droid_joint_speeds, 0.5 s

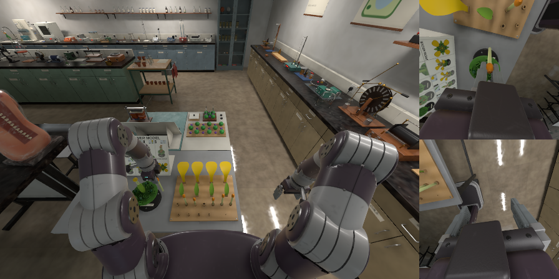R joints 36 9 39 106 0 25 -36, 315 -375 229, 0 0 -100, 0 -100 0, 94. L joints 16 21 24 107 1 28 -105, 399 281 239, 0 -1 -100, -100 -3 0, 15. Torso joints 836. Base. Camera 23 -1 903, 71 0 -70, 0 -100 0

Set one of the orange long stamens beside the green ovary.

[0.00, 0.00, 0.00, 0.00, 0.00, 0.00, -0.01, 0.00, 0.43, 0.39, -0.24, -0.60, 0.00, 0.45, -1.45, 0.95, 0.000, 0.000, 0.000, 0.000]
